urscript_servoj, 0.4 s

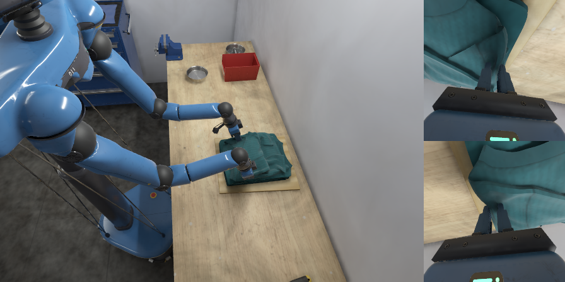R joints -9 25 74 1 -76 8, 661 -122 970, 37 7 -93, -2 100 7, 17. L joints -12 23 77 -1 -78 13, 650 102 977, 38 -6 -92, -1 100 -7, 18. Torso joints 817. Base. Camera 373 -624 1991, 11 57 -81, 99 -14 3
servoj([-0.1539, 0.4298, 1.2882, 0.0156, -1.3319, 0.1473]) # right
rq_move(208) # right
servoj([-0.2048, 0.4040, 1.3487, -0.0201, -1.3606, 0.2284]) # left
rq_move(207) # left
set_torso([0.817])
set_base([0.000, 0.000, 0.0000])

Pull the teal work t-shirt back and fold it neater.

servoj([-0.1597, 0.4318, 1.2844, 0.0137, -1.3302, 0.1534]) # right
rq_move(244) # right
servoj([-0.2111, 0.4069, 1.3451, -0.0219, -1.3604, 0.2351]) # left
rq_move(247) # left
